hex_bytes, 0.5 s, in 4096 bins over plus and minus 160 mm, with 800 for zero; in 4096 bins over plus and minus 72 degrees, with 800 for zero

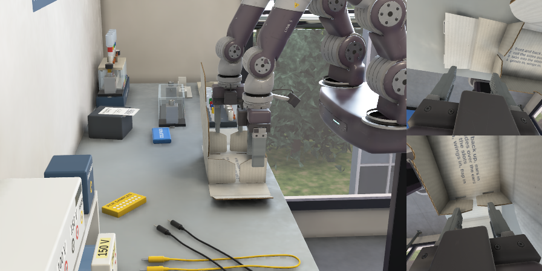R 73 494 1560, 0 100 0, -100 0 -6, 54. L 124 473 1271, 0 100 1, -6 -1 100, 70. Base. Camera 575, 0 32 95, 100 0 0

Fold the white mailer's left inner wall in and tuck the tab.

8048028018008008006C892D2848BC800800800415800800800
